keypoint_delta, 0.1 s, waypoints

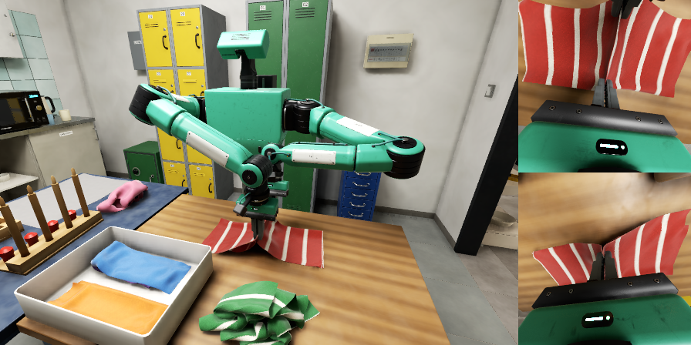R -4 443 601, 2 100 6, -96 1 28, 4. L 33 448 716, -7 96 -27, -96 1 28, 3. Base. Camera 516, 0 38 93, 100 0 0

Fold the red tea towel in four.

R500495499496499503504499500 L500500501505500497496500500 B500500500
